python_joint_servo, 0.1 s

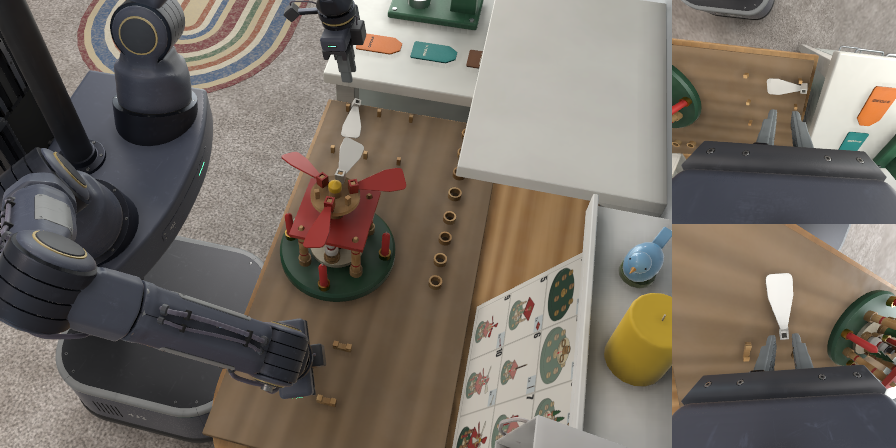R joints 37 45 24 95 -20 46 -25, 472 -260 62, -1 39 -92, -35 86 37, 22. L joints 9 16 -8 117 -25 35 1, 402 323 156, 14 0 -99, 0 100 0, 20. Torso joints 452. Base. Camera 672 -711 1106, -17 56 -81, 97 25 -3
right.servo_j([0.641, 0.792, 0.424, 1.658, -0.355, 0.798, -0.430])
right.gripper.move(0.022)
left.servo_j([0.157, 0.284, -0.144, 2.045, -0.441, 0.616, 0.021])
left.gripper.move(0.020)
torso.move(0.452)
base.move(0.000, 0.000, 0.000)

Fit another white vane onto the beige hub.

right.servo_j([0.626, 0.827, 0.405, 1.661, -0.366, 0.755, -0.413])
